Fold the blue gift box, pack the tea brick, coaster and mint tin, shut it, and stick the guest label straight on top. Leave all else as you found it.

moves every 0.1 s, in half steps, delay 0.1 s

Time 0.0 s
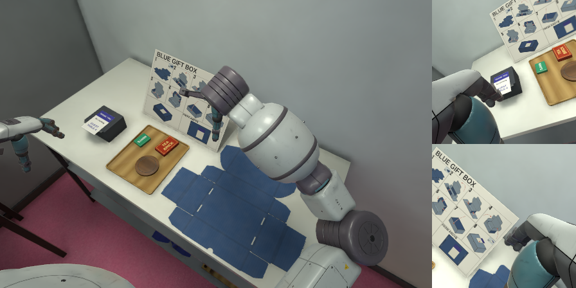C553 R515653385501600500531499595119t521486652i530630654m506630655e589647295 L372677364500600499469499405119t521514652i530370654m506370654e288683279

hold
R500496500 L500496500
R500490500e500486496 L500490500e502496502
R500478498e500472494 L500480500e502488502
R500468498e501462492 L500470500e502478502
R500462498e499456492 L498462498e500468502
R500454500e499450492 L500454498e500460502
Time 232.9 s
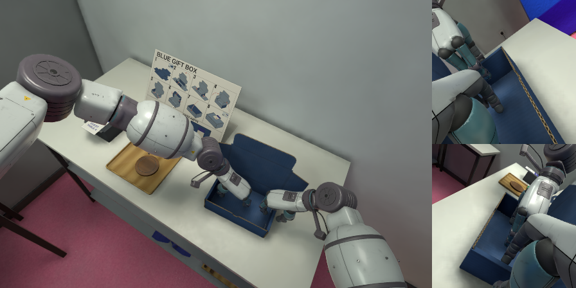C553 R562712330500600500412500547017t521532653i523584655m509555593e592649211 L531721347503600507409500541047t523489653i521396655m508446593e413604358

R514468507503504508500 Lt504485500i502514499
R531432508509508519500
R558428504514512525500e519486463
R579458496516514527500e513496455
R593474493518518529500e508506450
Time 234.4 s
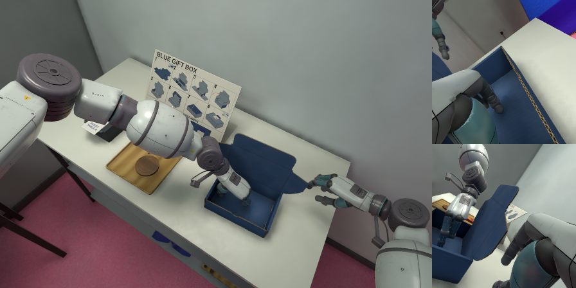C553 R595692344464587534438450561017t521532653i523584655m509555593e591652211 L531721347503600507409500541045t524487653i522398654m508446593e413604358

R467508464504506504500 Li501509501
R476512448508510507500
R474516446509514509500 Lt502490500i501508500
R467516454513516511500 Lt502492500i502507499
R457516463515518515500i500499500e478540410 Lt502494501i502506500
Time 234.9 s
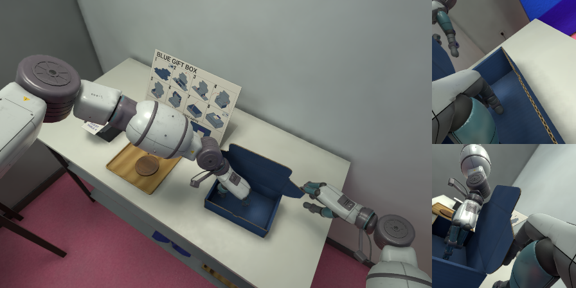C553 R584693336464584541445445563017t521532653i523584655m509555593e590658194 L531721347504600507409500541039t524482653i521399655m508446593e412604358

R447514480517520515500e469544424 Lt502495501
R442508496519522513500e462546441 Lt501496501i501505500
R439504516515520511500e465540463 Lt501498501
R442502530510520507500 Lt501499500i501504500
R449502544504518502500 Lt501500500i501503500
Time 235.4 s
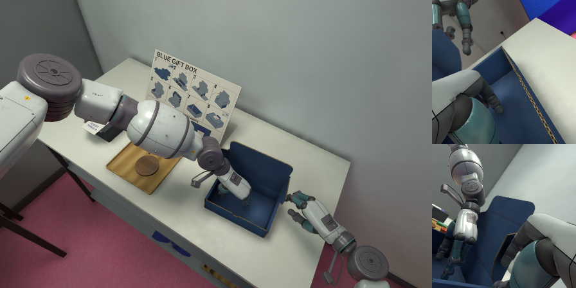C553 R571694332465573559463431562016t521532653i523582654m509555593e583667176 L531721347503600507409499541039t525482654i521399655m508446593e413604358

R458502553500518502500 Lt501501500
R470502562500518500500i499502501 Lt501501500i502502500
R479506567500518500500 Lt501503500
R491512568500516500500i499503501 Lt500504501i501501501
R500514562500514500500i499504500e507494543 Lt500504501
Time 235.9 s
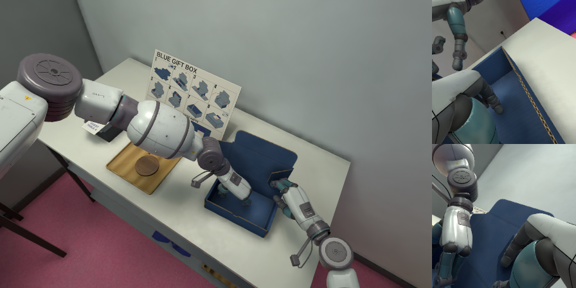C553 R561693344474571566474430566016t521532653i523581655m509555593e582669181 L531721347503600507409500541040t525483653i522399654m508446593e413604358

R498510530500506500500e507492519 Lt500505501i501500501
R493504491500498500500e503496488 Lt500506501
R493500457500490500500i499505501e497504462 Lt500507501i501499501
R499498436498484500500 Lt500508500i501498500
R512500419498478500500 Lt500509500i501497500
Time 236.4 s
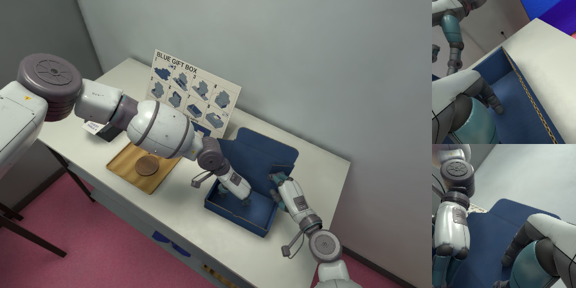C553 R559693347476571567476429566017t521532653i523584655m509555593e583668183 L531721347503600507409500541040t525483653i522400655m508446593e413604358

R522502415500478500500 L490546501t500510500
R518504443500484502500 Lt500511501i501496501
R507504480i500499500 Lt499512501
Ri500498499 Lt499512501i501494501
Lt499513500
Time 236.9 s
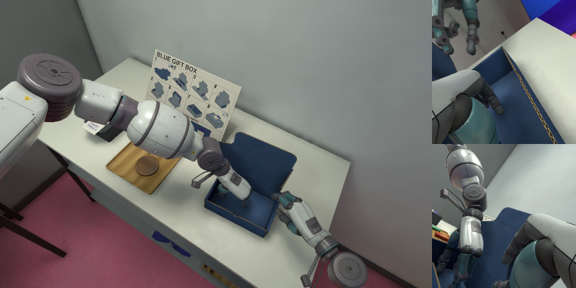C553 R561692330467571563467429563018t521532653i522586655m509555593e581669171 L531721347503600507409500541040t524484653i522401655m508446593e413604358

Li500493500
Rm500499499 Lt499514500i500492500
R504504504 Lt499515500
R504502506 Lt499516500i501491500
Li501490500
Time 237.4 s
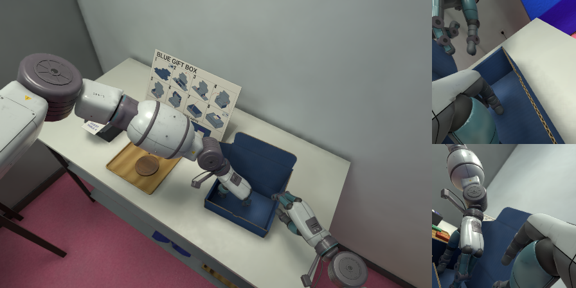C553 R561692330467571562467429563016t521532653i523583654m509554593e581669171 L531721347503600507409500541040t524483653i522400655m508446593e413603358

Lt499517500i501489500
hold
Lt498517499i500488499
R498506506496496496500t500496500i499504500 L490528503498502502500t498501500i499501500
R489506507491490485500i499505500 L487490511494504502500t498491500i499507500
